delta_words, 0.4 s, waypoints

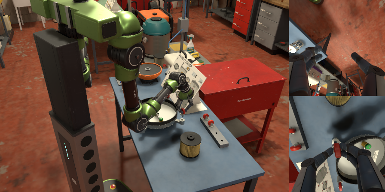R 221 944 1274, -8 100 -2, -95 -8 -29, 13, tips 0 -16 145, 12 14 146, -12 15 147. L -485 829 1756, 4 99 15, -92 -2 38, 74, tips 0 46 146, 12 -45 147, -12 -45 146. Base. Camera 1099, -1 55 84, 100 2 0

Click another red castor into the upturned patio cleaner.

R right 2 down 27 close 13t500516493i500487495m500485494 L open 1t500500500i500500500m500500500 B500500500
